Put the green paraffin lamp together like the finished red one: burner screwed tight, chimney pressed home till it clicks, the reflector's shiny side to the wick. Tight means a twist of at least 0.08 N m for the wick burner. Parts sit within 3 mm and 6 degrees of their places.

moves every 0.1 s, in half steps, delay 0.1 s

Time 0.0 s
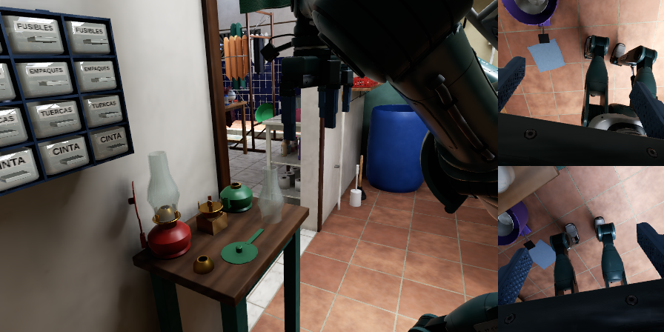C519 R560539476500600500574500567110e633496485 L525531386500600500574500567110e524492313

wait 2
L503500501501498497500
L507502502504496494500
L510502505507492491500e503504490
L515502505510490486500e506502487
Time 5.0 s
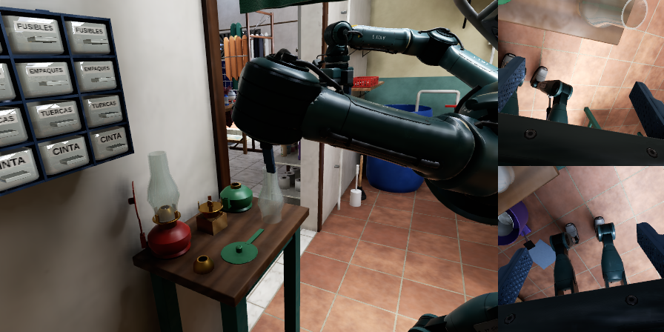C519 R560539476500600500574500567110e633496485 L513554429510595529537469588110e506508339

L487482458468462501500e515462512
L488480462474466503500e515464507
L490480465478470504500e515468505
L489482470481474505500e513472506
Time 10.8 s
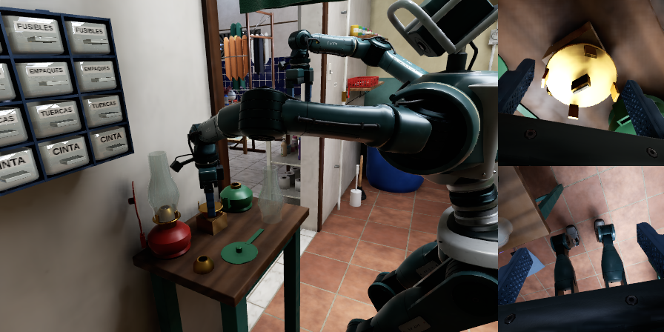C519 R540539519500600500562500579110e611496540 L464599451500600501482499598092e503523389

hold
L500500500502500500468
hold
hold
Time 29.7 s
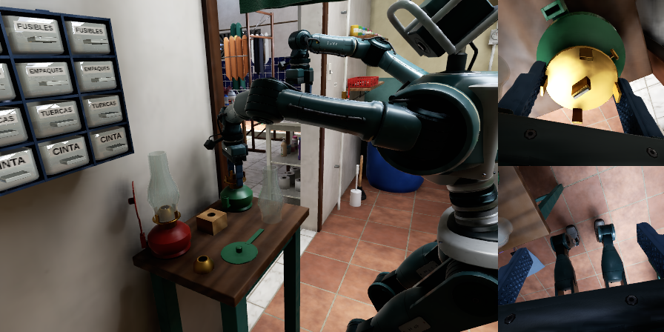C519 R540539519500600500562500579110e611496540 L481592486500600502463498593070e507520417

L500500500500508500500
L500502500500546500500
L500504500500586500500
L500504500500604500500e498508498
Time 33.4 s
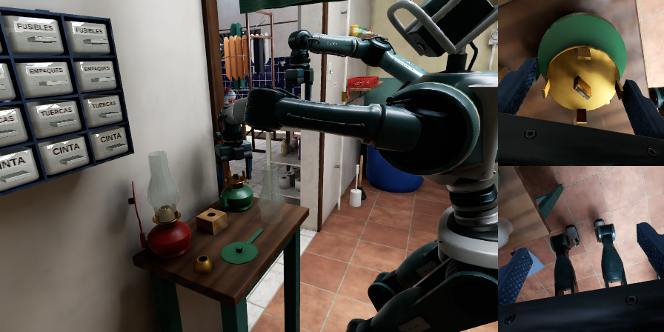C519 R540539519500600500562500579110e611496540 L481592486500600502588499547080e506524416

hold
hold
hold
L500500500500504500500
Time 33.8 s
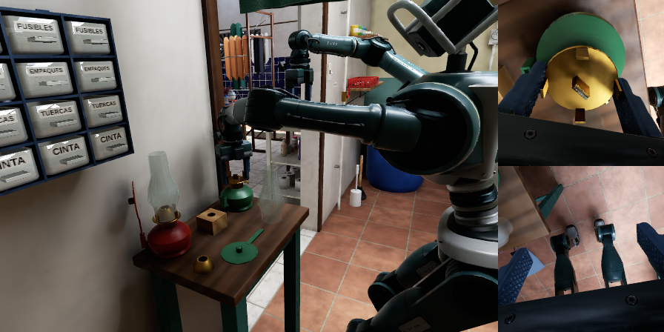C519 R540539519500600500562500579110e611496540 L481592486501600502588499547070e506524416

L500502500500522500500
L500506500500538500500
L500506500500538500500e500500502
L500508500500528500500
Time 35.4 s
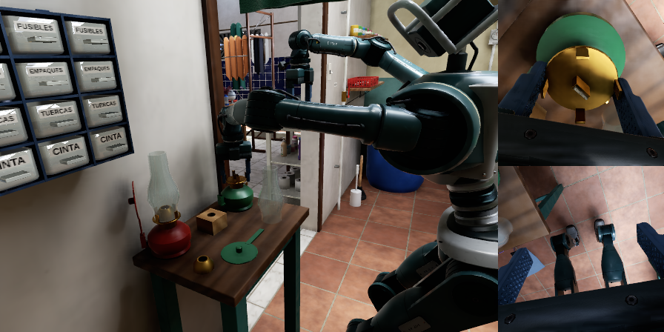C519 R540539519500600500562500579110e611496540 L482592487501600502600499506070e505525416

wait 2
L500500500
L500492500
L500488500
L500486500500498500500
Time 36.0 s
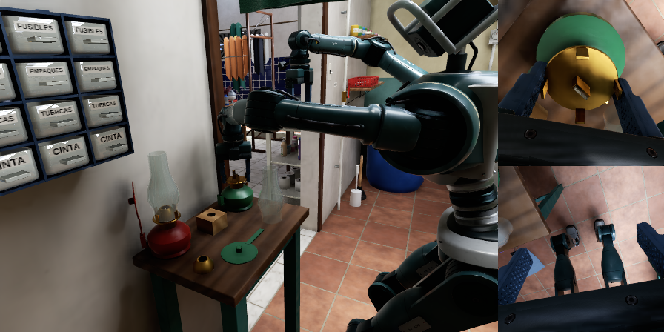C519 R540539520500600500562500579110e611496540 L481592486501600502600499505070e505525416

L502488502500486502500
L502492500500474502500
L502494498500468500500
L502492498500466500500e502490498
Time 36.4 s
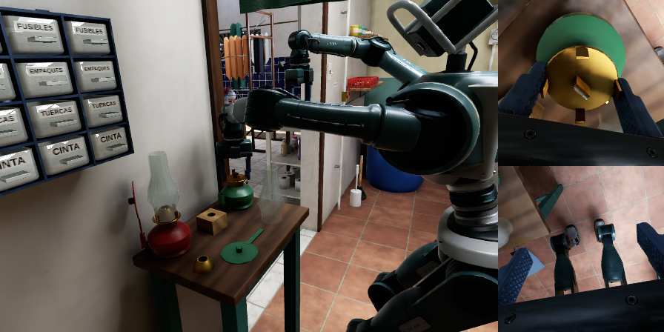C519 R540539520500600500562500579110e611496540 L482591486500600502598500518070e505524415

L504492499500466500500e502488500
L504494499500468500500e502492498
L504496497500468500500
L502498498500470500500
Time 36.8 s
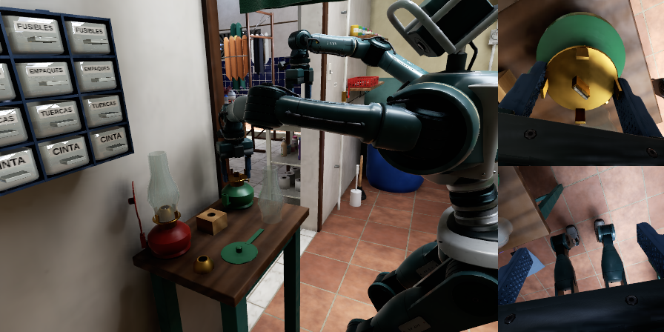C519 R540539520500600500562500579110e611496540 L482590486500600502591499542070e506523415

L500500500500480500500
L500504500
L502504500
L502504500
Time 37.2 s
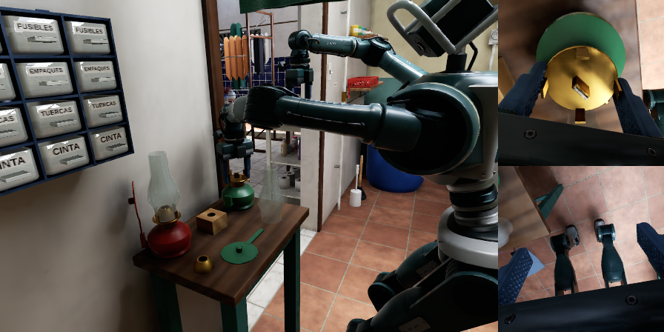C519 R540539520500600500562500579110e611496540 L482591486500600502585499553070e506523415

hold
L500498500
hold
hold
L500500500500500500520
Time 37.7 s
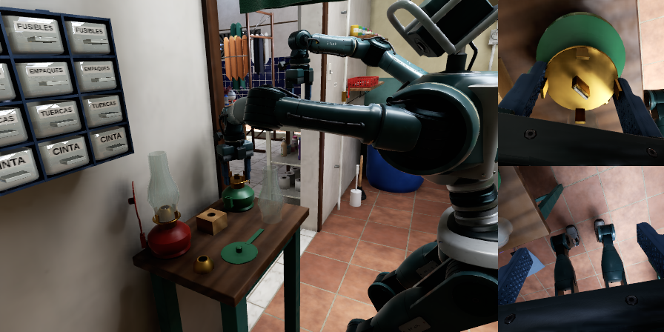C519 R540539520500600500562500579110e611496540 L482592486500600502585499552070e506524415

hold
hold
hold
hold
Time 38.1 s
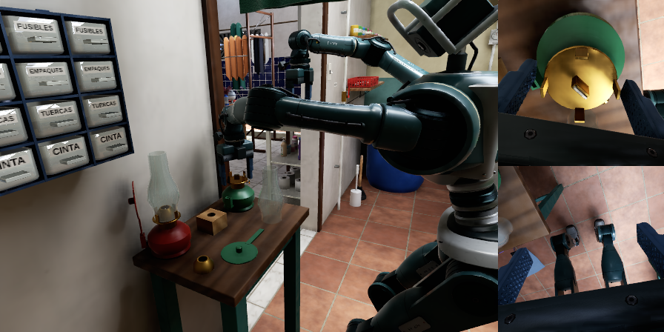C519 R540539519500600500562500579110e611496540 L482592486500600502585499553090e506524415

hold
L502486498
L500458500
L498430498e506464497
L499414494e508454490
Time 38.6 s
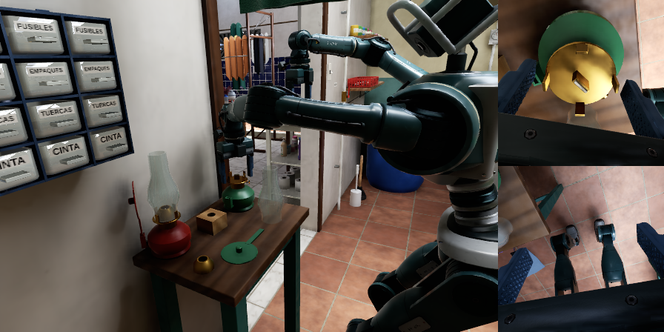C519 R540539519500600500562500579110e611496540 L482586486500600502585499552090e506520414

L496424476500502500500
L492450455500506500500
L489482429500508500480
L485506409500508500500
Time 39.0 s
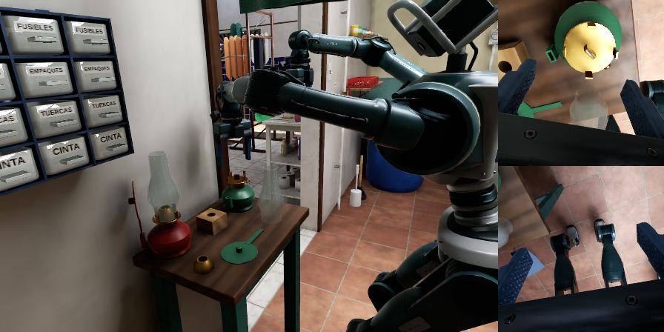C519 R540539520500600500562500579110e611496540 L481572479500600502587499550090e506514405

L483522397500512498500e495506405
L485526395500514498500
L487526395500518500500
L487524395498522500500
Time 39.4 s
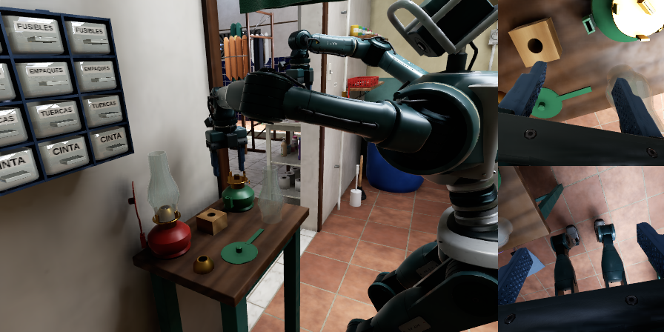C519 R540539519500600500562500579110e611496540 L478577457500600502591499542070e505517383

L486526393498526498500
L487526395500528498500
L485526395500528500500e528522418
L479526398498524500500e529522427
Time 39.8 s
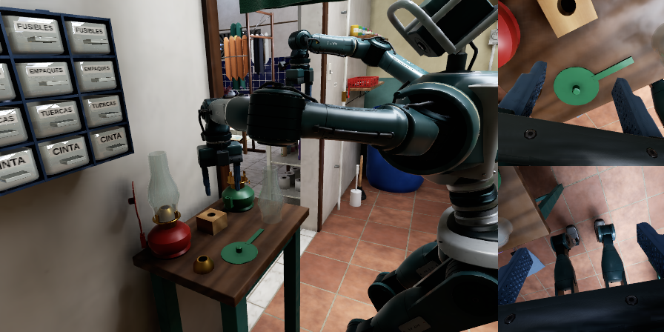C519 R540539519500600500562500579110e611496540 L475582434501600502597499523070e510523364

L470526402498520500500e528522440
L462530403500516498500
L464526413500512500500
L468524427500508500500
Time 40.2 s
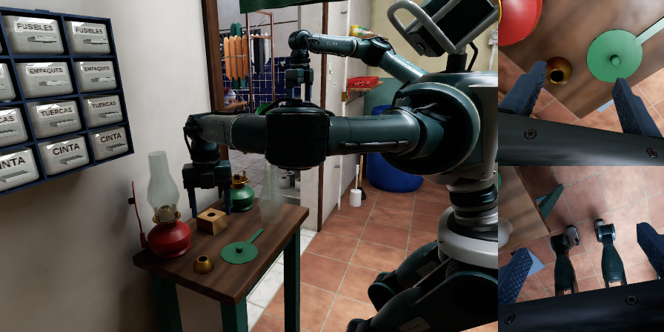C519 R540539519500600500562500579110e611496540 L468589413501600502600499509070e515528353

L479516451498506500500
L490508477
L497500496
hold
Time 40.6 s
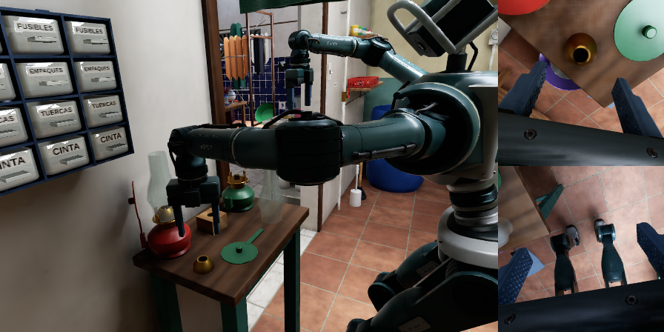C519 R540539519500600500562500579110e611496540 L464591404500600501600499505070e516529351

hold
hold
L500524500
L502548500
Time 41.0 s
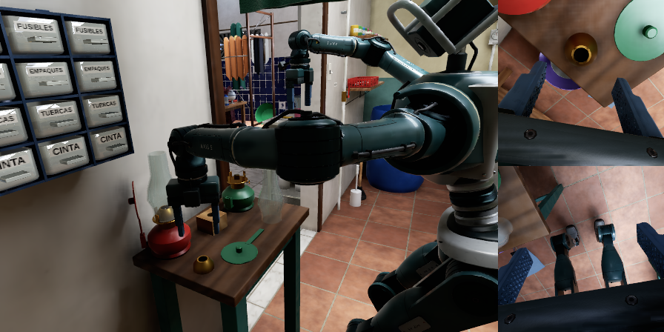C519 R540539519500600500562500579110e611496540 L464592404500600501600500506070e516530351

L502566498
L502570500
L502566500e494508509
L500556500502500502500e494504509
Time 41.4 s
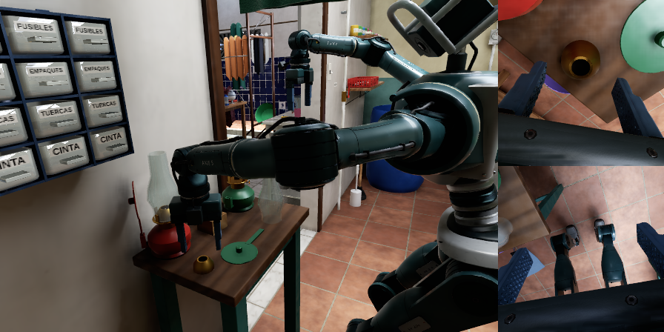C519 R540539519500600500562500579110e611496540 L464606404500600501600499506070e515532353

L500540500
L500528500
L500516500
hold
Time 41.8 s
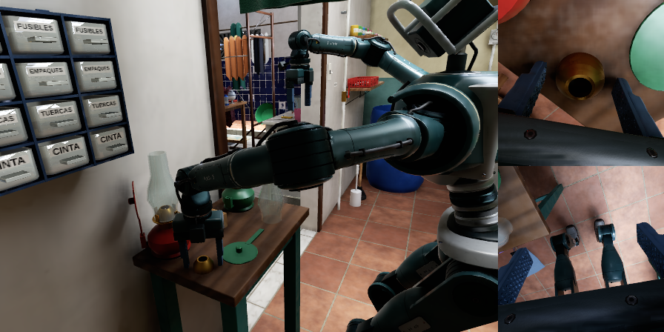C519 R540539519500600500562500579110e611496540 L464614404500600502600500506070e514533354

hold
L500498500500500500468
hold
hold
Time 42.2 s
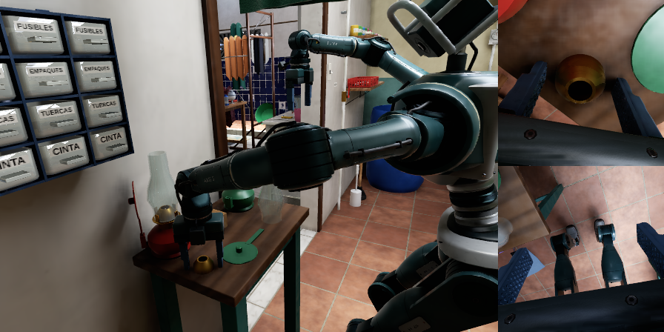C519 R540539519500600500562500579110e611496540 L464614404500600502600500506060e514533354

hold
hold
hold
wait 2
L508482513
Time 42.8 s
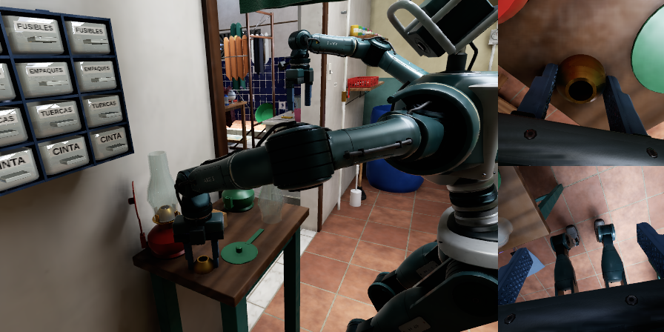C519 R540539519500600500562500579110e611496540 L464614404500600502600500506048e514533354

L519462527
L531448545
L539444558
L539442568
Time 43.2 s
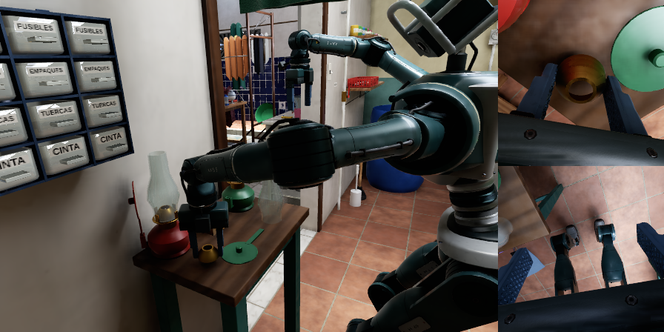C519 R540539519500600500562500579110e611496540 L469606411500600502600500506050e514531354

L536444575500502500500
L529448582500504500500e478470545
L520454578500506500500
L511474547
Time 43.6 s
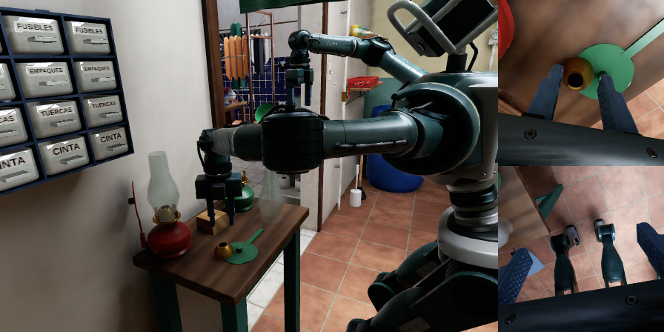C519 R540539519500600500562500579110e611495540 L476594428499600502600501504038e510525362

hold
hold
L499500482500524500532
L497498464500548500500
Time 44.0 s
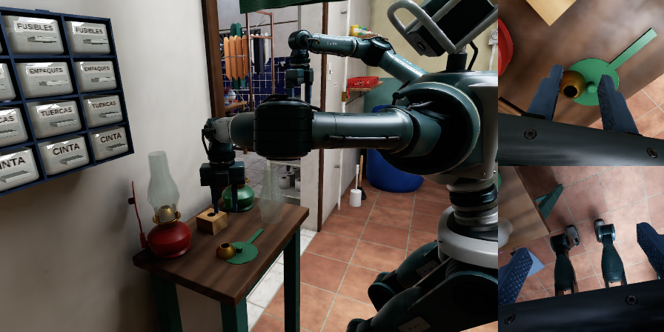C519 R540539519500600500562500579110e611496540 L477592431500600502600500501038e510525363

L497498450500568500500
L495500442500576498500
L496500446500572498500
L496500456500558500500
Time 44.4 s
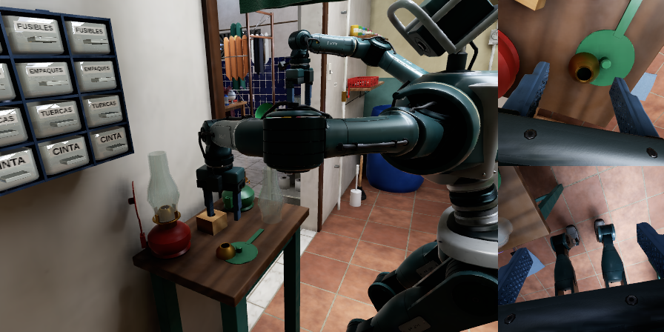C519 R540539519500600500562500579110e611496540 L476592420500600502588500452070e514528354

L498500476500534500500
hold
hold
hold
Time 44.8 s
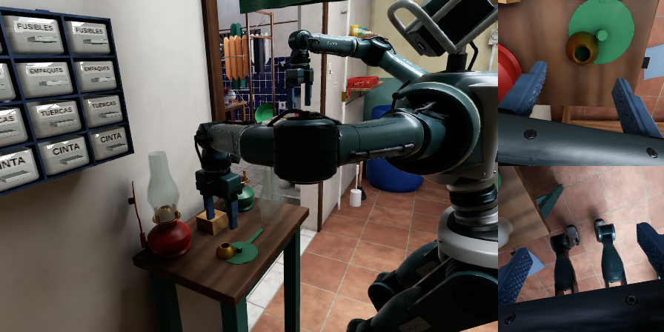C519 R540539520500600500562500579110e611496540 L476592416500600502576501435070e516529352

L502522500500508500500
L502546502500516500500e497502505
L502562502500520500500e495502507
L502564502500518502500
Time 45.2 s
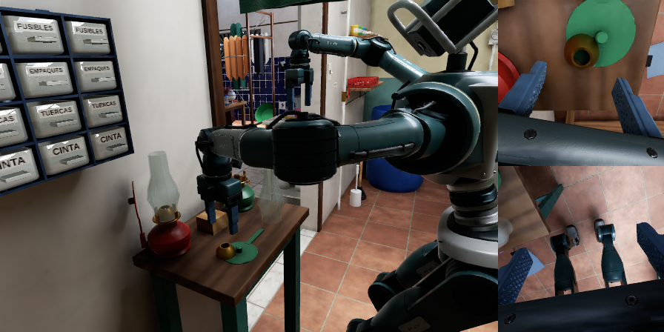C519 R540539519500600500562500579110e611496540 L476598416501600502571501429070e515530353

L504562499500514500500
L502554500500510500500
L502540500
L502528500
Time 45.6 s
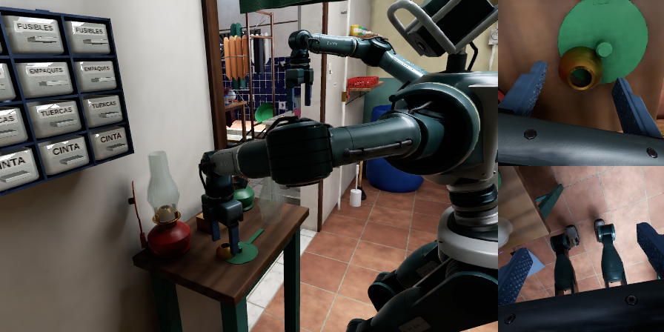C519 R540539519500600500562500579110e611496540 L476611416500600501564501423070e514532355

L500514500
hold
hold
L500500500500500500468
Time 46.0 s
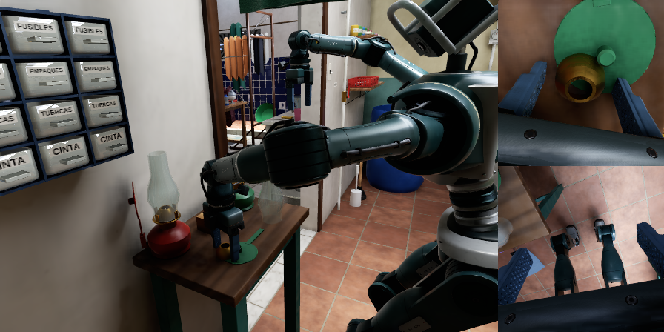C519 R540539519500600500562500579110e611496540 L476613416500600501564501423070e513533355

hold
hold
hold
hold
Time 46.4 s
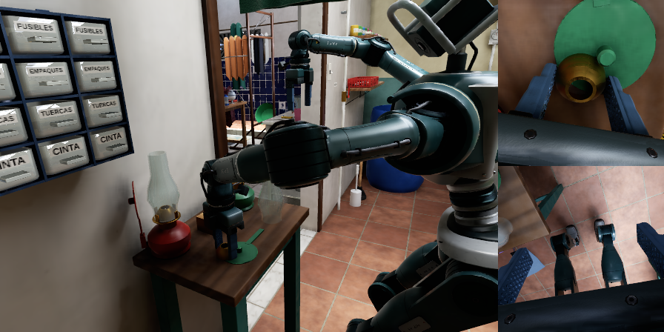C519 R540539519500600500562500579110e611496540 L476613416500600501564501423049e513533355

hold
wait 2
L500474500
L500446502
L501430514500496500500
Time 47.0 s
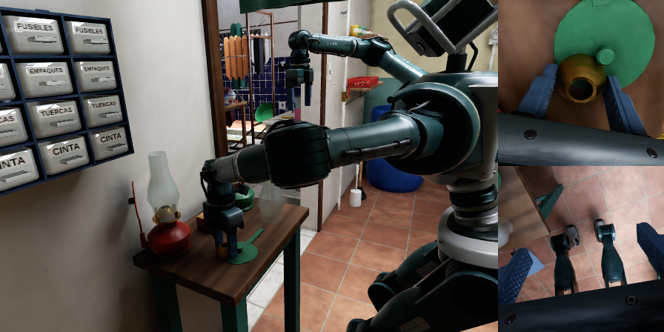C519 R540539519500600500562500579110e611496540 L476609416500600502564501423049e514532354

L501428528498492500500
L503436552498484500500
L505448572500478500500e475466551
L506458586500474500500e471466564
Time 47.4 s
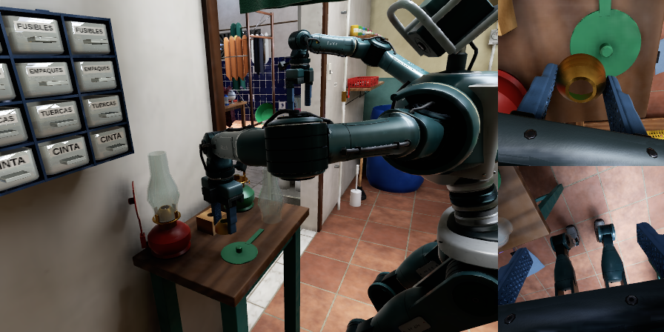C519 R540539519500600500562500579110e611496540 L477595424500600501570501429049e511527360

L505460593500472500500e471470574
L507464594500472500500
L507464594500472502500
L507464594500470502500
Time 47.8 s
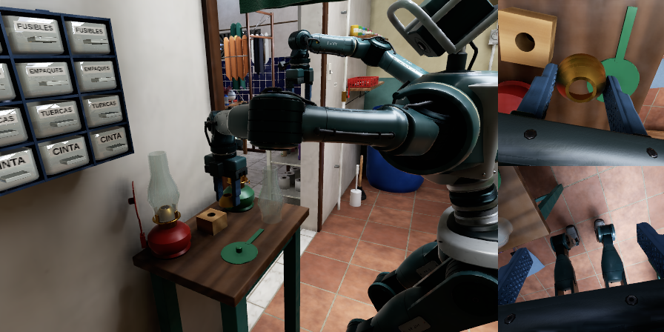C519 R540539519500600500562500579110e611496540 L479587444500600501583500445049e506521377

L506464597502470500500
L508464596502470500500e494476589
L507464594500472502500e500476589
L507464592500472502500e506480588
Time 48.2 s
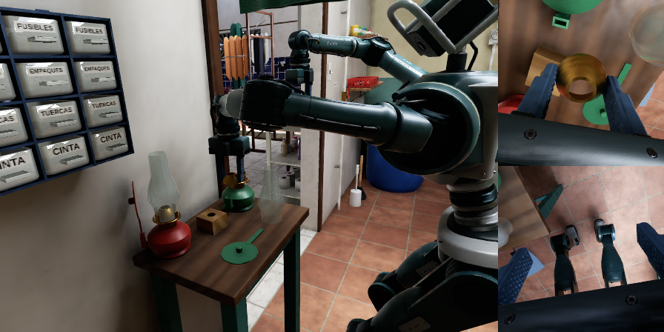C519 R540539519500600500562500579110e611495540 L481579465500600501594500465049e504516396

L506470590500472500500e510488590
L504490577500476500500e511498579
L505512558500482502500
L502532534502490502500
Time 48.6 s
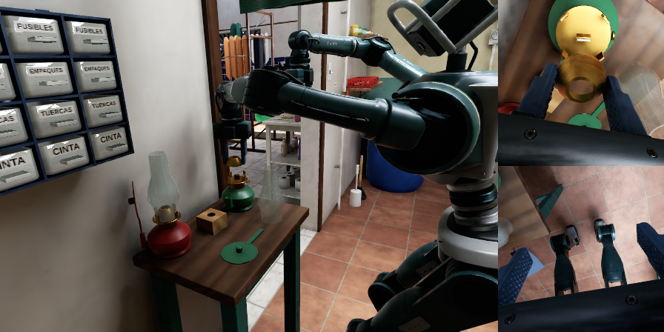C519 R540539520500600500562500579110e611495540 L482575482500600500599500483049e507516413

L501540516502496500500
L499528504
L500510500
hold
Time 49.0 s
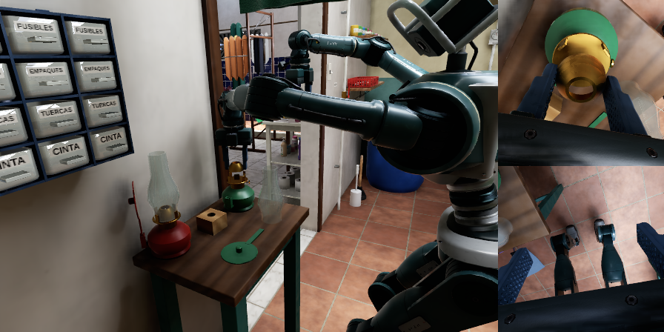C519 R540539519500600500562500579110e611495540 L482581486500600501599500486049e506519415

hold
L500518500
L502536502
L502538502
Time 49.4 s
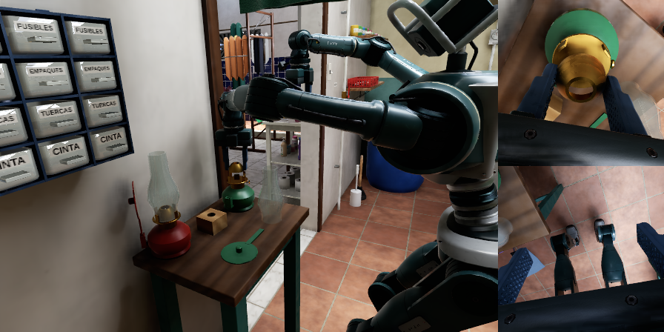C519 R540539519500600500562500579110e611495540 L482583486500600501599500486049e506520415

L500528500
L500518500
L500512500500500500513
hold
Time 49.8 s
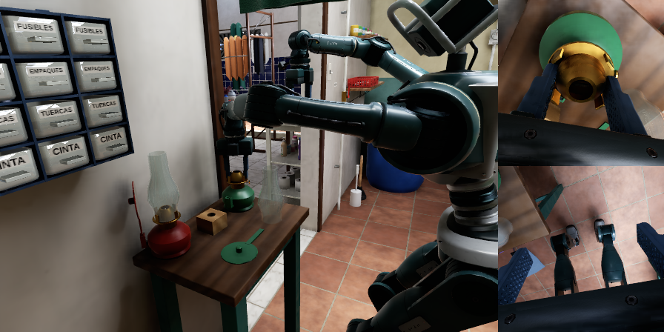C519 R540539519500600500562500579110e611495540 L483589486500600501599500486049e506523415

hold
hold
hold
hold
L500472500e504480499
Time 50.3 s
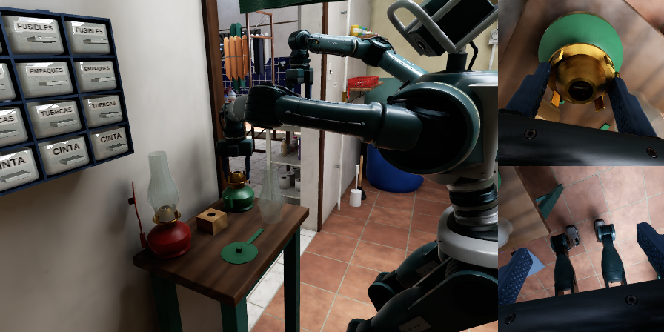C519 R540539519500600500562500579110e611495540 L483589486500600501599500486062e506523415

L500442500e507466495
L500418498e508460497
L503410495500502500500
L514420485500510500500
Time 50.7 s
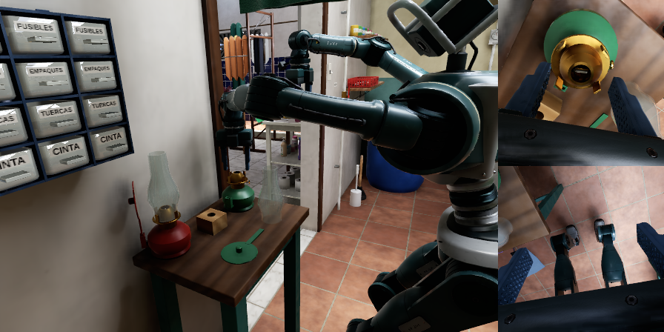C519 R540539519500600500562500579110e611495540 L483576486500600501599500486062e507515414

L528440475500518500508
L541464460500526500500
L552482450500532500500e498482433
L557494443500534500500e498488431
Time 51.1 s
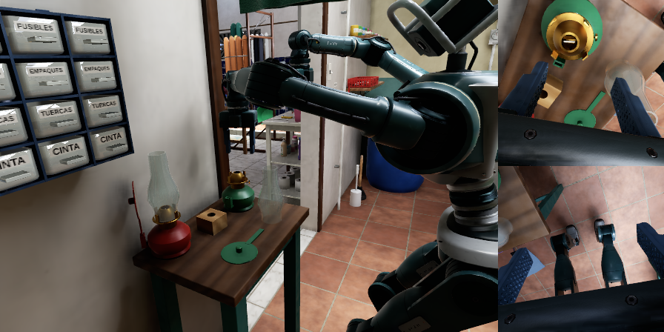C519 R540539520500600500562500579110e611496540 L490565479500600502596501471070e507510403

L559496442500536498500e500492435
L559496442500538498500
L557498443498536498500
L548498451498530498500
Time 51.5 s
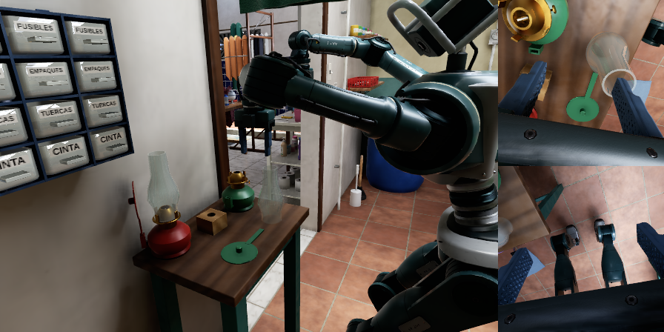C519 R540539519500600500562500579110e611496540 L502564467500600502584501446070e507509389

L538498463500524500500
L521498480500514500500
L507500493
hold
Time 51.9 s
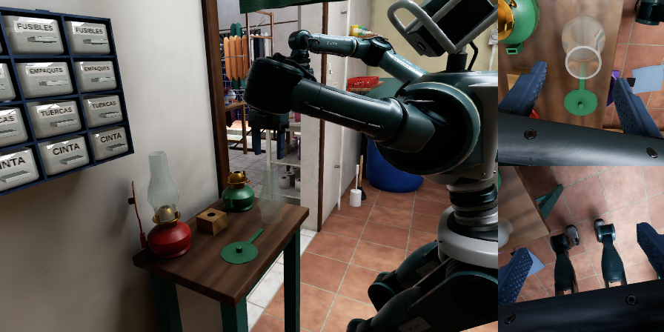C519 R540539519500600500562500579110e611496540 L509563460499600502576502435070e507510384

hold
L500522502500504498500
L502546502500506498500
L502562502500508498500e494516501
